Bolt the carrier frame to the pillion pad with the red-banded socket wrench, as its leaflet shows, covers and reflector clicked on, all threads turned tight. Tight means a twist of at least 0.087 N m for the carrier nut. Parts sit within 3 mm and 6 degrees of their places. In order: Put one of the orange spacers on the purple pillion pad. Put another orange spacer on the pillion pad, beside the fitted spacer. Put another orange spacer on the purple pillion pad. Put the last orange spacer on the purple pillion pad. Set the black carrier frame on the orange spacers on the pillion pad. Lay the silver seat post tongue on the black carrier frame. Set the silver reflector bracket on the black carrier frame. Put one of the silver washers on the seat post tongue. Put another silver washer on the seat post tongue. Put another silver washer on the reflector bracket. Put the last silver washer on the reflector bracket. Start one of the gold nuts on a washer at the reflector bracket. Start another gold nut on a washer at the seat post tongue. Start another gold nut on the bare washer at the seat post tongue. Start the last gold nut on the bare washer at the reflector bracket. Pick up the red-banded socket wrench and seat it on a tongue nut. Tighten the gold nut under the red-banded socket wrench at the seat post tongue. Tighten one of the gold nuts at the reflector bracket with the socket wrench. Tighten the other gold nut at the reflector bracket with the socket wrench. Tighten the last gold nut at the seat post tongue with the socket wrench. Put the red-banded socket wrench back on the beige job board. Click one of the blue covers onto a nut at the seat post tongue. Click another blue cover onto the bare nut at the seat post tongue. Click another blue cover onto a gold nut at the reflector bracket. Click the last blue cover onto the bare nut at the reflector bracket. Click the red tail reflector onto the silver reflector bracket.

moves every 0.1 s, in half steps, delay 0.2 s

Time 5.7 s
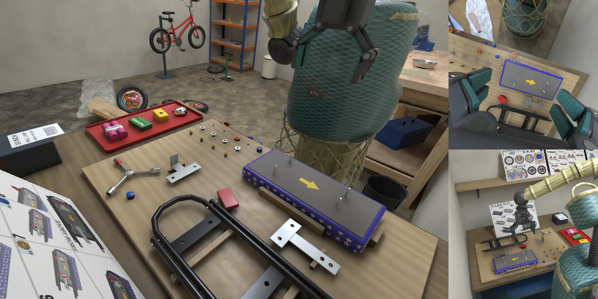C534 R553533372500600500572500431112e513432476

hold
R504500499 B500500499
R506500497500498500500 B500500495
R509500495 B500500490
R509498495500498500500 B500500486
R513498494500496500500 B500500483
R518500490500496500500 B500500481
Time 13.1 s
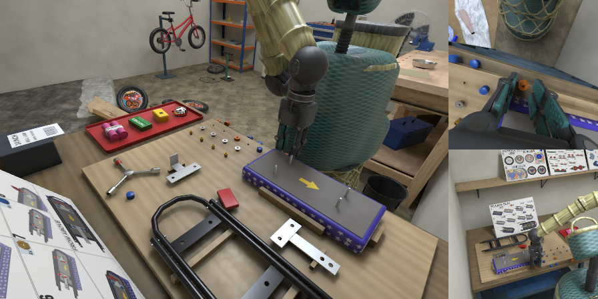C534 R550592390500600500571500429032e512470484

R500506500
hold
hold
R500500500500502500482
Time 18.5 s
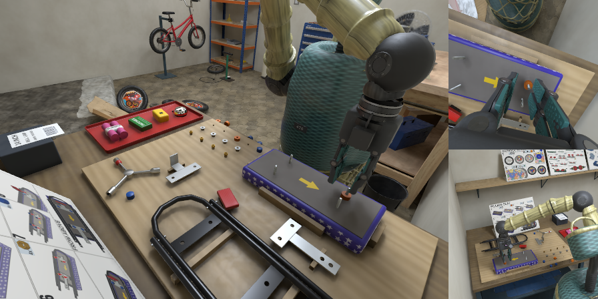C534 R567578346500600500575500433033e527479452

R437500576500468500500e426500570
R437500578502466500500e425504572
R437500578502466500500e429508573
R437502578502466500500e431514577
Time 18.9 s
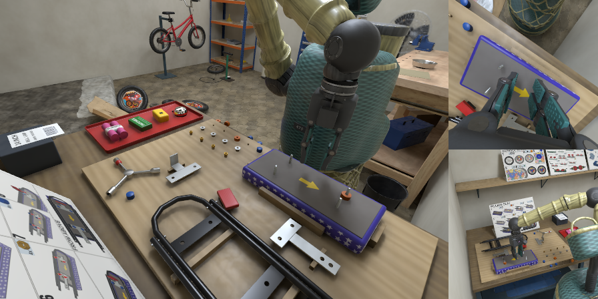C534 R554576362500600499588499453033e512478467

R437504578502466500500e431518577
R437510576502466500500e433522575
R439516576502466500500e437526574
R441524573502468500500e440532570
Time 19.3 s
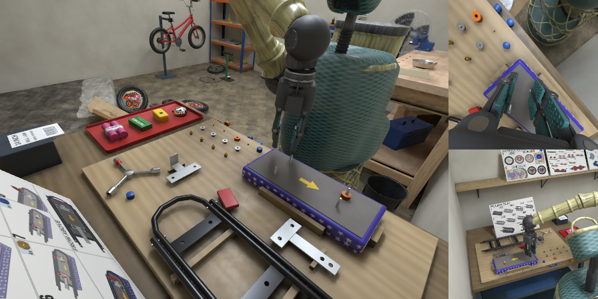C534 R540577380501600499598499478033e496481484

R444528569502470500500e444534567
R449526562502472500500e451532562
R456522556502474500500e458530557
R461520549502478502500e465528552
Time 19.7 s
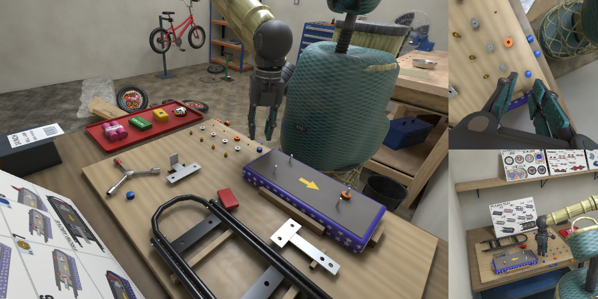C534 R529581394501600500600499500033e482488501

R466518542500482502500
R473514535500486500500
R478510529502488500500
R483508520
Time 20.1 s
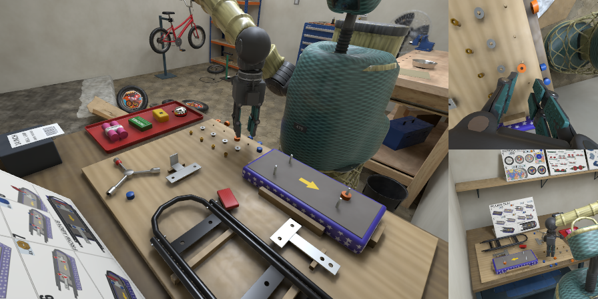C534 R518586407500600500598500520033e474494513

R490506513
R495502507
hold
hold
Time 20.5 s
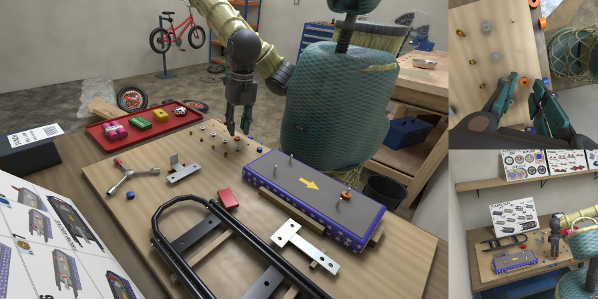C534 R514588412500600500597500525033e471496518

hold
R504512501
R506524501
R504528501e491510491
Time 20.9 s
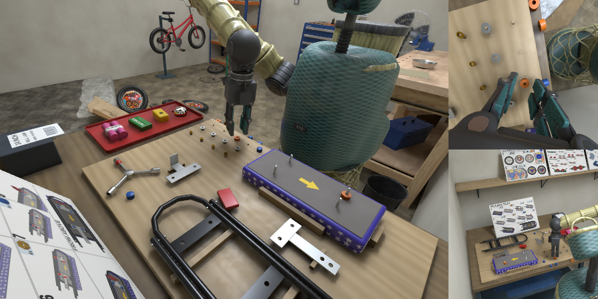C534 R514588412500600500597500525033e471496519

R502524500
R502516500
R502510500
R500506500
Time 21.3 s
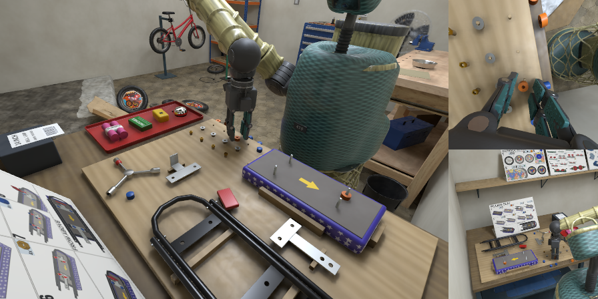C534 R515593413500600501597500525033e470498517

R500502500
hold
R502500498500500500481
hold
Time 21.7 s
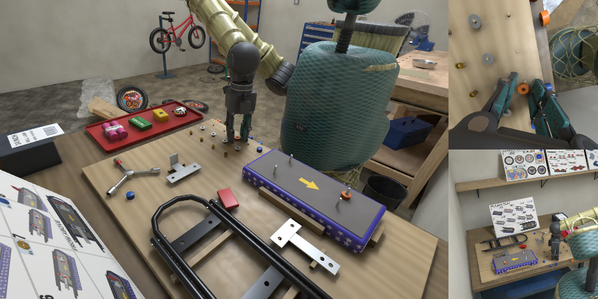C534 R515595413500600501597500525033e470498516

hold
R500500500
hold
hold
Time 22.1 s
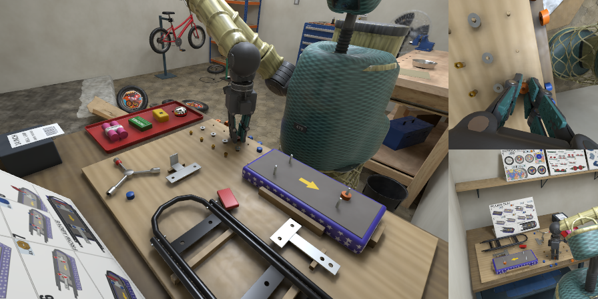C534 R515595413500600501597500525016e470498516

R502482498
R505464495500502500500
R513454480500508500500e515482492
R524454461500518500500e525474469
R535460438500524500500e536466444
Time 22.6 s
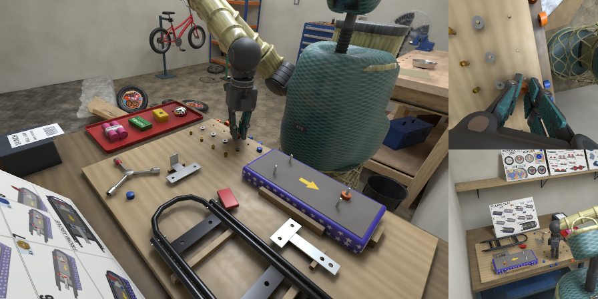C534 R515592412500600500597500525016e471497517

R543464425500528500500e544462427
R548468418500532500500e552462420
R548470416500534500500e555466421
R550470416498534500500e557470423
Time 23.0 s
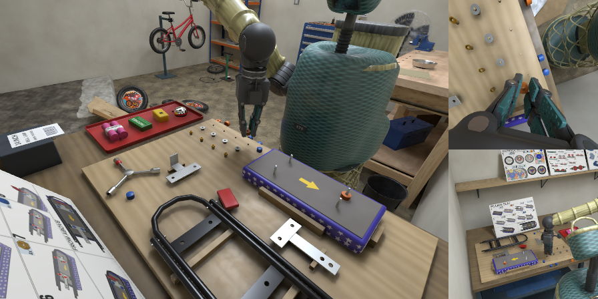C534 R522582400500600501600500508016e479490505

R550470416498534500500e559472423
R550480414498532500500e559478421
R551490412498532502500e562486418
R551496412500534502500e564492418
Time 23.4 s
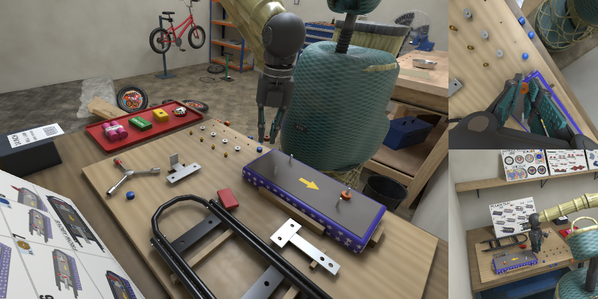C534 R533576381501600501598500481016e492483487

R551498412500534500500e564496418
R550500414498532500500e561500424
R548502418498530500500
R542502427498528500500
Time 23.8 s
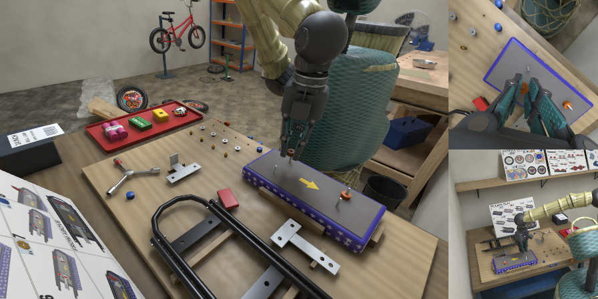C534 R544574361500600501590500457016e506480468

R538502433498526500500
R532504442498522500500e541512451
R527506451498518500500e532514458
R522510461498514500500e527512465
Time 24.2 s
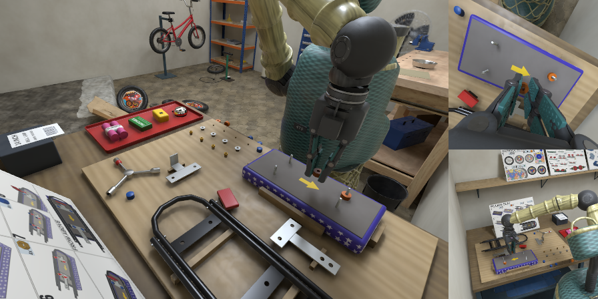C534 R554574344500600501578500438016e520482453

R519510468498510500500e522510471
R513510478e515508478
R510508485e508508485
R505504493
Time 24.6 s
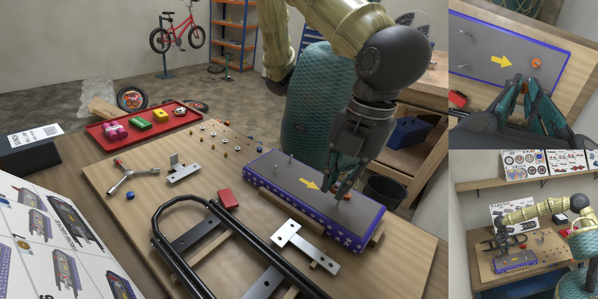C534 R559576335500600500571500429016e526484445

hold
hold
R503502505
R509506507
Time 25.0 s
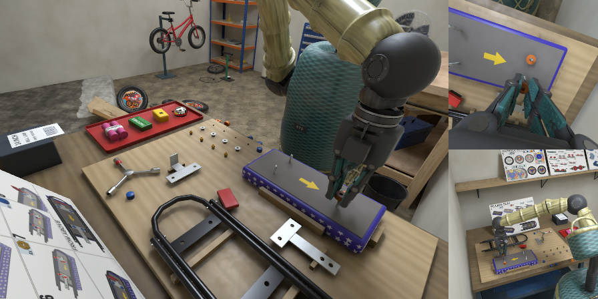C534 R560577333500600500571500429016e527486443

R509508507
R507510505
R504512503502502500500
R502510500
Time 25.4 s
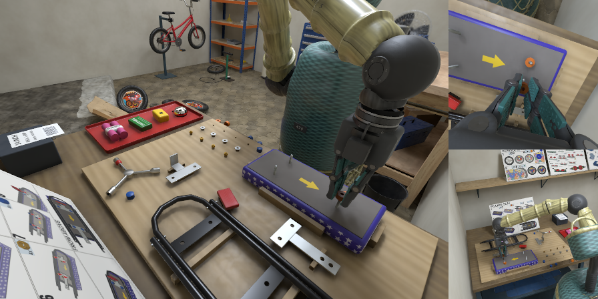C534 R561578334500600500571499429016e528485443

R502506500500500500500
hold
hold
hold
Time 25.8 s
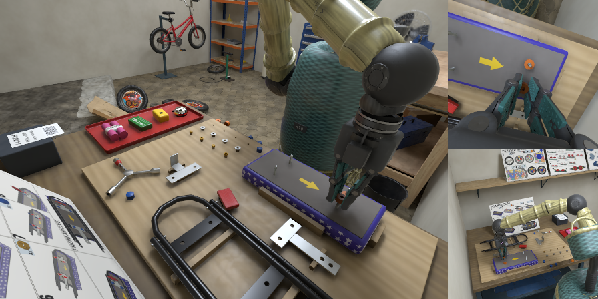C534 R562581334500600501570500429016e528485443

R500512500
R500524500
R500526500
R500520500500500500509
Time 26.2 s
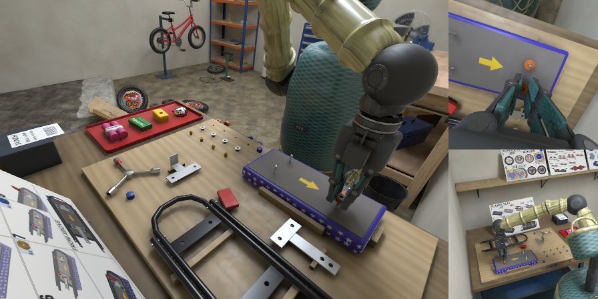C534 R562582334500600500570500429016e528486442

R500510500
hold
hold
R500496500
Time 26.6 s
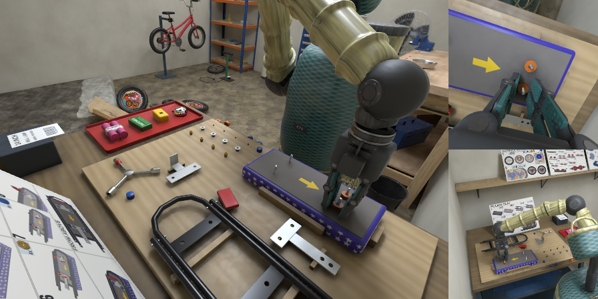C534 R562586334500600500570500429025e528487441

R500480502e493498505
R499464506500500500515
R489458521
R478460539
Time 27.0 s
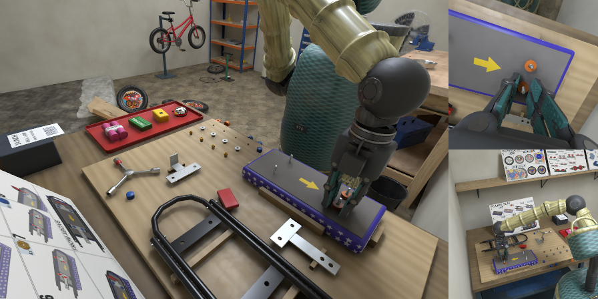C534 R562584334500600500570500429025e528486442

R463472561
R453488578e456472571
R450498586e451476576
R449500588e455478578
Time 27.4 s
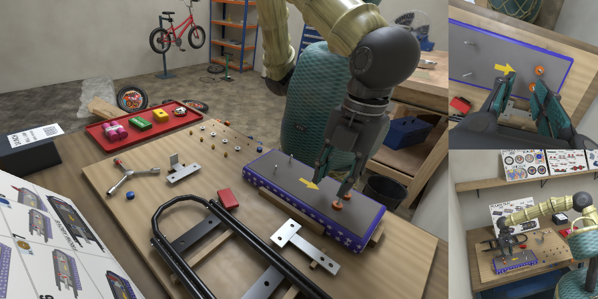C534 R557576343500600500570500429040e524481451

R449498588e458480581
R447498588e460482581
R447500588e460486583
R449502588e462490584
